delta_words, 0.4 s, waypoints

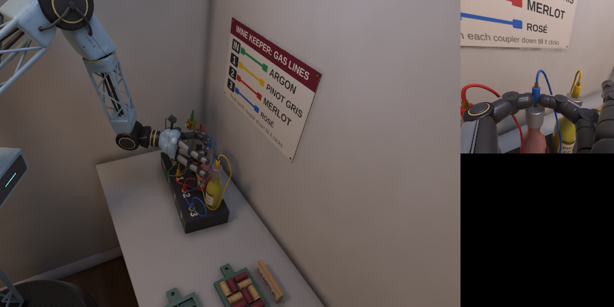R 1 665 829, 100 7 0, 0 -1 -100, 6, tips 0 -18 158, 30 116 164, 0 11 160, -30 111 168. Base. Camera 942, 7 64 77, 99 -12 0

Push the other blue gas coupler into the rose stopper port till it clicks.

R right 3 up 4 tipaway 0 open 17t500494500i500508493m500510500r500512490 B500500500
